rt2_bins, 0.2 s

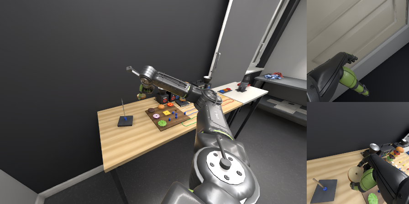R 519 -481 210, 35 12 -93, 38 -92 2, 34, tips 15 13 124, 15 78 125, 7 45 62, -10 42 56, -22 41 51. L 454 288 475, 96 -25 12, -23 -96 -16, 96, tips 15 12 123, 21 -106 124, 4 -106 125, -13 -107 122, -28 -104 102. Base. Head -50 31. Camera 79 -71 521, 55 -66 -52, -77 -64 0

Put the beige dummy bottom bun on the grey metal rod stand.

0 142 155 144 129 127 151 204 128 128 128 128 128 128 128 128 128 128 128 128 128 128 128 128 128 128 128 128 128 0 128 128 128 128 128 128 128 128 128 128 128 128 128 128 128 128 128 128 128 128
